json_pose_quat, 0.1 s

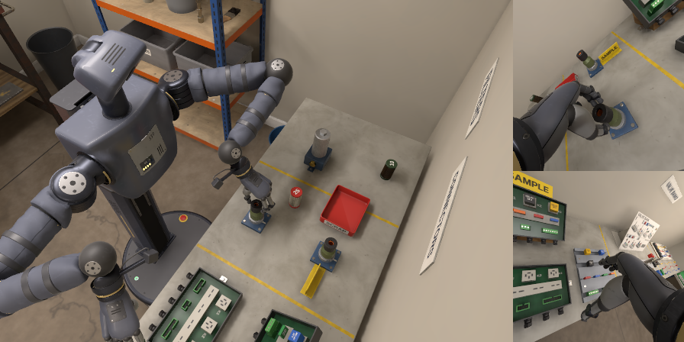R 402 -401 237, 0 0 -100, 77 -64 0, 96, tips 15 -12 123, 21 106 124, 4 106 125, -13 107 122, -28 104 102. L 439 99 108, -1 -1 -100, -100 1 1, 43, tips 15 -18 125, 24 -76 125, 6 -76 125, -10 -40 66, -21 -39 60. Base. Camera 738 -434 1141, -29 51 -81, 87 50 0
{"right": {"position": [0.402, -0.401, 0.237], "rotation": [0.001, 0.906, 0.423, 0.002], "gripper": 0.096, "thumb": [0.015, -0.012, 0.123], "index": [0.021, 0.106, 0.124], "middle": [0.004, 0.106, 0.125], "ring": [-0.013, 0.107, 0.122], "little": [-0.028, 0.104, 0.102]}, "left": {"position": [0.439, 0.099, 0.108], "rotation": [0.004, 0.702, -0.712, 0.001], "gripper": 0.043, "thumb": [0.015, -0.018, 0.125], "index": [0.024, -0.076, 0.125], "middle": [0.006, -0.076, 0.125], "ring": [-0.010, -0.040, 0.066], "little": [-0.021, -0.039, 0.060]}, "base": [0.000, 0.000, 0.000]}

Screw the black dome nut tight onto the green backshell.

{"left": {"position": [0.439, 0.098, 0.108], "rotation": [0.000, 0.854, -0.521, -0.002], "index": [0.024, -0.075, 0.125], "little": [-0.021, -0.040, 0.059]}}
